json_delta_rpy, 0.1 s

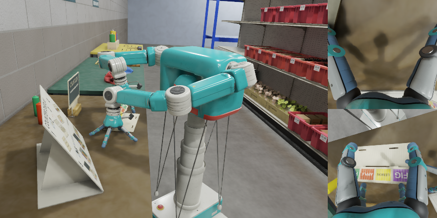R 362 -144 102, -22 -3 -97, 97 -2 -22, 126, tips 0 -73 123, 73 0 123, 0 73 123, -71 0 124. L 498 -25 -3, 8 6 -100, -66 75 0, 126, tips 0 105 99, 105 0 99, 0 -104 100, -104 0 100. Base. Camera 949 862 523, -60 -72 -35, -78 62 5

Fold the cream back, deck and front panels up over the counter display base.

{"right": {"position": {"x": -6.1, "y": 6.7, "z": -1.2}, "rotation": {"roll": 0.5, "pitch": -0.3, "yaw": -1.0}, "grip": 0.79, "middle": {"middle_x": 0.0, "middle_y": -1.0, "middle_z": 0.2}}}
